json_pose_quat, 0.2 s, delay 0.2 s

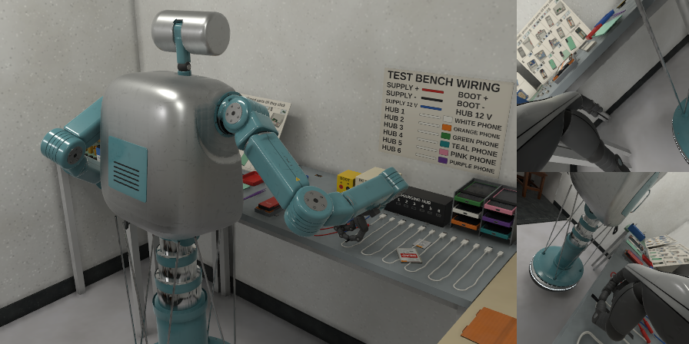R 268 -445 830, 0 0 -100, -4 100 0, 0, tips 18 38 106, 20 51 108, 7 44 64. L 80 305 721, 0 0 -100, -100 -1 0, 96, tips 15 12 123, 21 -106 124, 4 -106 125. Base. Camera -873 -1151 1543, 69 63 -36, 67 -74 -1
{"right": {"position": [0.268, -0.445, 0.830], "rotation": [0.002, 0.021, -1.000, 0.001], "gripper": 0.000, "thumb": [0.018, 0.038, 0.106], "index": [0.020, 0.051, 0.108], "middle": [0.007, 0.044, 0.064]}, "left": {"position": [0.080, 0.305, 0.721], "rotation": [0.001, -0.710, 0.704, 0.002], "gripper": 0.096, "thumb": [0.015, 0.012, 0.123], "index": [0.021, -0.106, 0.124], "middle": [0.004, -0.106, 0.125]}, "base": [0.000, 0.000, 0.000]}

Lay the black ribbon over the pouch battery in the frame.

{"right": {"position": [0.268, -0.444, 0.831], "rotation": [0.002, 0.020, -1.000, 0.003], "thumb": [0.019, 0.041, 0.104], "index": [0.020, 0.049, 0.106]}, "left": {"position": [0.080, 0.305, 0.720], "rotation": [0.000, -0.710, 0.704, 0.001]}, "base": [-0.010, 0.079, 0.003]}
